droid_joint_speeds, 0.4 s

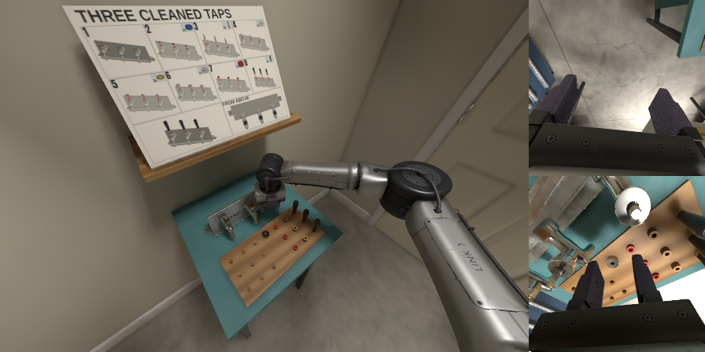R joints 92 32 -100 87 -88 81 -115, 588 -164 915, 0 0 -100, -18 -98 0, 39. L joints -6 122 28 121 127 -89 40, 357 353 1175, 0 0 -100, 0 -100 0, 94. Torso joints 351. Base. Head -19 44. Camera 238 -26 1424, 68 -23 -69, -32 -95 0

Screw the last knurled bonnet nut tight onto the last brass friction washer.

[-0.09, 0.01, -0.04, 0.31, -0.14, -0.10, -0.36, 0.59, 0.00, 0.00, 0.00, 0.00, 0.00, 0.00, 0.00, 0.00, 0.000, 0.000, 0.000, 0.000, 0.00, 0.00]
